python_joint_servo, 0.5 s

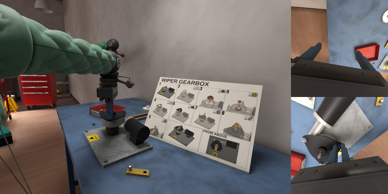R joints 113 67 -109 122 -82 87 -102, 636 -351 979, 0 0 -100, -42 -91 0, 12. L joints 106 48 -91 95 102 -100 48, 809 274 1124, 0 0 -100, 0 -100 0, 110. Torso joints 583. Camera 518 -903 1183, 44 87 -22, 90 -44 3
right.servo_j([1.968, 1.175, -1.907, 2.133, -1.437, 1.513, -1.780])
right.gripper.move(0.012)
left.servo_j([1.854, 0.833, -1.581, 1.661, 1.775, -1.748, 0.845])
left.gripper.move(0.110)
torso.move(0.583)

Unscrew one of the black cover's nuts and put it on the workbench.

right.servo_j([1.932, 1.179, -1.863, 2.132, -1.438, 1.530, -2.770])
right.gripper.move(0.007)
